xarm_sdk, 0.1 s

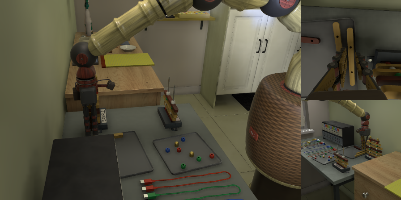R 818 -44 840, -1 0 -100, 16 -99 0, 20. Base. Camera 735 781 1384, -14 -88 -46, -99 14 3
arm.set_servo_cartesian([818.2, -44.2, 840.3, 179.9, 0.3, 9.0])
arm.set_gripper_position(130)
base.move(0.0, 0.0, 0.0)

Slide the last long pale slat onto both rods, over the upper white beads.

arm.set_servo_cartesian([818.7, -44.4, 838.3, 179.9, 0.3, 9.0])
base.move(0.1, 0.0, 0.0)
